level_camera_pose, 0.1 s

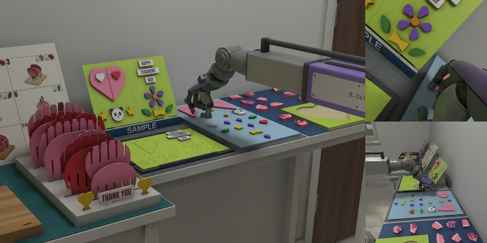R 61 580 1728, 0 100 0, -60 0 80, 14, tips 17 24 104, 17 72 105, 6 36 86, -9 32 78, -18 32 69. Base. Camera 601, 1 33 95, 100 -2 0
R515645682500600500440500580014t500500500i500500500m500500500r500500500l500500500 B500500500

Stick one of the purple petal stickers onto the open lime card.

R519645695500600500438500579014i500499501l500500501
